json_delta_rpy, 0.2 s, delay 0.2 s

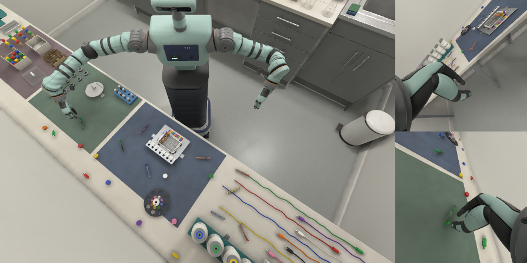R 390 -663 65, 0 0 -100, 96 29 0, 8, tips 13 25 105, 13 54 106, 5 36 62. L 398 403 193, 0 0 -100, -88 48 0, 8, tips 13 -24 105, 13 -54 105, 6 -36 62. Base. Camera 890 112 1012, -38 -2 -92, -1 100 -2

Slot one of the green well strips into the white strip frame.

{"right": {"position": {"x": 0.2, "y": 0.4, "z": -13.3}, "grip": 0.10}, "left": {"grip": 0.11}}
